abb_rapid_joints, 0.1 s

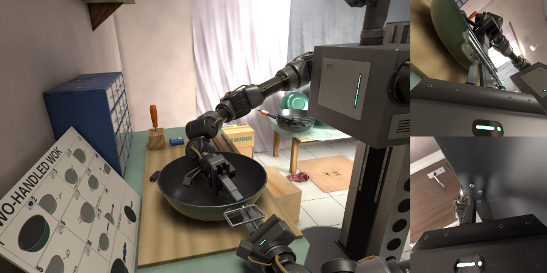R joints 70 -4 -79 50 -44 39 -39, 541 211 87, -30 91 -28, -8 -32 -94, 13. L joints 54 57 -90 83 15 60 -69, 527 244 72, 11 -99 8, -73 -2 69, 7. Torso joints 599. Base. Camera 699 729 475, -15 -92 -36, -98 18 -5
T_ROB_R: MoveAbsJ [70.4,-4.3,-78.8,49.9,-43.6,38.7,-39.4], vmax, fine, tool0;
T_ROB_R: g_MoveTo 12.5;
T_ROB_L: MoveAbsJ [54.1,56.8,-90.0,83.4,15.4,60.4,-68.8], vmax, fine, tool0;
T_ROB_L: g_MoveTo 6.9;
Set_torso [598.6];
Set_base [0.0,0.0,0.0];

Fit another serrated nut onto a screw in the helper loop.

T_ROB_R: MoveAbsJ [70.5,-4.1,-79.4,50.2,-42.7,39.0,-41.5], vmax, fine, tool0;
T_ROB_L: MoveAbsJ [54.2,56.8,-90.1,83.3,15.3,60.3,-68.8], vmax, fine, tool0;
T_ROB_L: g_MoveTo 0.4;
